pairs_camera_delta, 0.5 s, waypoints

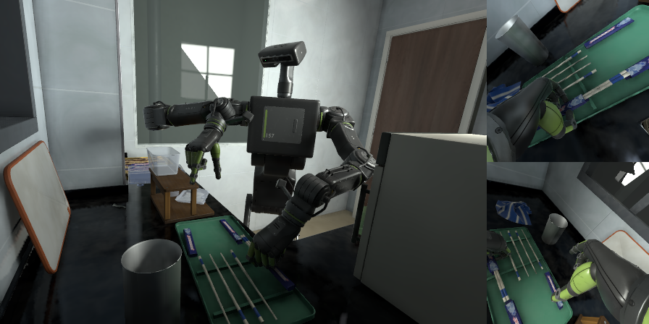R -102 42 669, 0 100 8, -49 7 -87, 66, tips 16 -7 124, 15 103 124, 7 44 74, -10 40 66, -21 39 59. L 59 259 613, -1 93 37, 91 -15 40, 8, tips 18 -30 107, 18 -63 108, 6 -44 67, -10 -42 59, -22 -40 53. Base. Camera 1214, 7 -97 -23

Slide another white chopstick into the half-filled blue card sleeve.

R: position x=+0 y=+0 z=+0 grip=-17 thumb thumb_x=-1 thumb_y=+11 thumb_z=+0 index index_x=+0 index_y=-17 index_z=+1 middle middle_x=+0 middle_y=+0 middle_z=+0 ring ring_x=+0 ring_y=+0 ring_z=+0 little little_x=+0 little_y=+0 little_z=+0 | L: position x=-5 y=+9 z=+1 rotation rx=-0.4 ry=+0.0 rz=+0.0 grip=-8 thumb thumb_x=+0 thumb_y=-3 thumb_z=-2 index index_x=+1 index_y=+5 index_z=-2 middle middle_x=+0 middle_y=+0 middle_z=+0 ring ring_x=+0 ring_y=+0 ring_z=+0 little little_x=+0 little_y=-1 little_z=+0 | base forward=+0 left=+0 turn_left=+0.0
